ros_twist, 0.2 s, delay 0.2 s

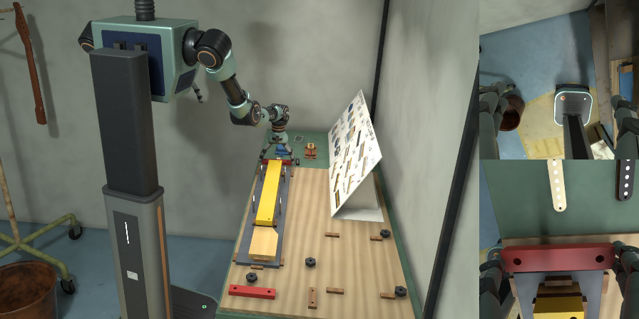R 555 -302 52, 0 0 -100, 27 -96 0, 126, tips 0 -76 145, 12 72 146, -12 72 146. L 594 183 277, 0 0 -100, 0 -100 0, 126, tips 0 75 145, 12 -74 147, -12 -74 147. Base. Camera -1228 -916 936, 83 37 -42, 41 -91 0

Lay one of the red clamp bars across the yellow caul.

right_twist: {linear: {x: 0.002, y: -0.001, z: 0.001}, angular: {x: 0.00, y: 0.00, z: 0.00}}
right_gripper: {position: 0.116}
right_thumb: {thumb_x: 0.000, thumb_y: 0.000, thumb_z: 0.000}
right_index: {index_x: 0.000, index_y: 0.000, index_z: 0.000}
right_middle: {middle_x: 0.000, middle_y: 0.000, middle_z: 0.000}
left_twist: {linear: {x: 0.000, y: 0.000, z: 0.000}, angular: {x: 0.00, y: 0.00, z: 0.00}}
left_gripper: {position: 0.126}
left_thumb: {thumb_x: 0.000, thumb_y: 0.000, thumb_z: 0.000}
left_index: {index_x: 0.000, index_y: 0.000, index_z: 0.000}
left_middle: {middle_x: 0.000, middle_y: 0.000, middle_z: 0.000}
cmd_vel: {linear: {x: 0.000, y: 0.000}, angular: {z: 0.00}}
